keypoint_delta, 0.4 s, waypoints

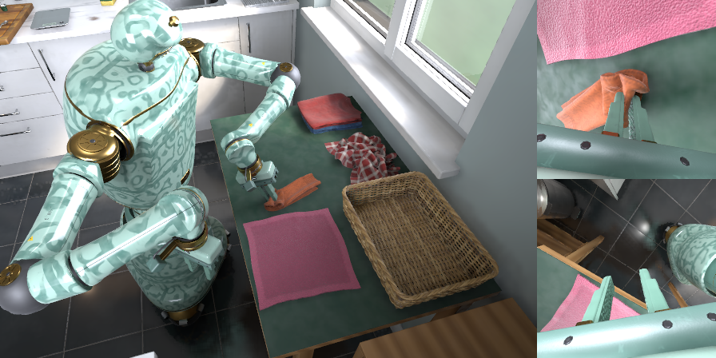R -160 707 398, 1 100 -1, -89 1 46, 36. L -4 819 705, 43 90 -9, -88 44 19, 8. Base. Camera 840, -1 72 69, 100 2 0

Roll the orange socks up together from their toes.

R502500500498501501498500501 L487493499488503502482509503 B500500500
